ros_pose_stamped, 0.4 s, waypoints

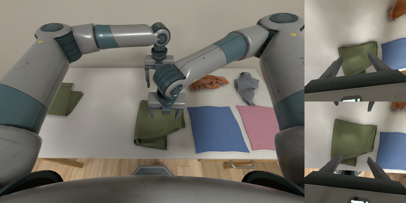R 390 -57 998, 11 -4 -99, -6 -100 4, 100. L 578 -35 1001, -10 -3 -99, -7 -100 4, 100. Base. Head 0 55. Camera 129 0 1490, 57 0 -82, 0 -100 0
right_pose: {position: {x: 0.3901, y: -0.0568, z: 0.9981}, orientation: {x: 0.998, y: -0.030, z: 0.054, w: 0.020}}
right_gripper: {position: 0.1004}
left_pose: {position: {x: 0.5781, y: -0.0350, z: 1.0006}, orientation: {x: 0.998, y: -0.036, z: -0.049, w: 0.016}}
left_gripper: {position: 0.0998}
base: {forward: 0.0000, left: 0.0000, turn_left: 0.000}
head: {pan: 0.002, tilt: 0.960}

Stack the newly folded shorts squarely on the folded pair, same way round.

right_pose: {position: {x: 0.3769, y: 0.0450, z: 1.0085}, orientation: {x: 0.999, y: -0.032, z: 0.037, w: 0.003}}
left_pose: {position: {x: 0.5929, y: 0.0796, z: 1.0077}, orientation: {x: 0.999, y: -0.033, z: -0.037, w: 0.002}}
base: {forward: 0.0000, left: 0.0001, turn_left: 0.000}
